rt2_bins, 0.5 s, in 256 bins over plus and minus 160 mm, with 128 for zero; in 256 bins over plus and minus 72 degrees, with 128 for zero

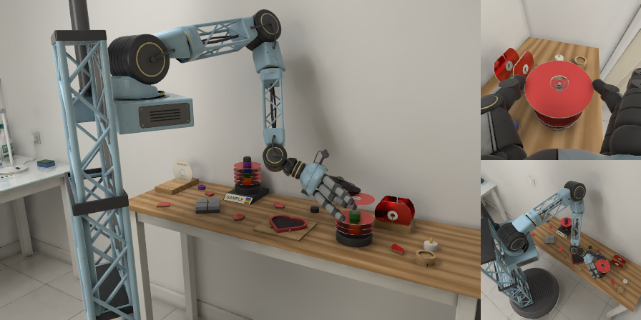R 649 -231 948, 63 -66 -41, -73 -68 -1, 116, tips 0 -73 176, 30 118 163, 0 66 178, -30 116 164. Camera -195 -1181 1403, 42 87 -25, 90 -44 -3

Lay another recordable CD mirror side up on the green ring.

0 128 128 105 128 128 128 85 128 128 128 128 128 128 128 128 128 128 128 128
